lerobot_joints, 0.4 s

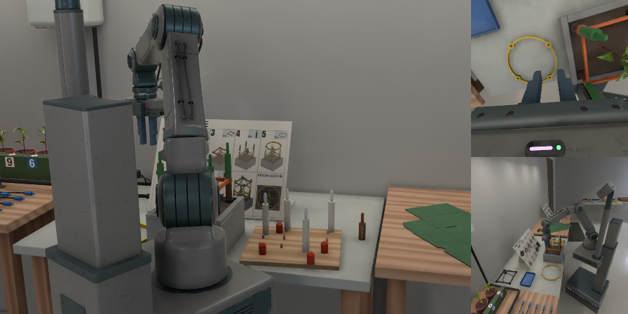R joints -49 28 18 85 -9 69 51, 325 476 1018, 0 0 -100, 29 -96 0, 24. Torso joints 461. Base. Camera -651 -845 1367, 69 69 -24, 70 -71 -3
{"j1.pos": -48.6, "j2.pos": 27.7, "j3.pos": 17.7, "j4.pos": 84.5, "j5.pos": -8.7, "j6.pos": 69.2, "j7.pos": 50.7, "grip.pos": 21, "t1.pos": 461.0, "forward.pos": 0.0, "left.pos": 0.0, "turn_left.pos": 0.0}

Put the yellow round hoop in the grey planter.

{"j1.pos": -59.1, "j2.pos": 38.3, "j3.pos": 16.9, "j4.pos": 78.6, "j5.pos": -11.4, "j6.pos": 64.7, "j7.pos": 62.3, "grip.pos": 21, "t1.pos": 461.0, "forward.pos": -0.2, "left.pos": 0.0, "turn_left.pos": 0.0}
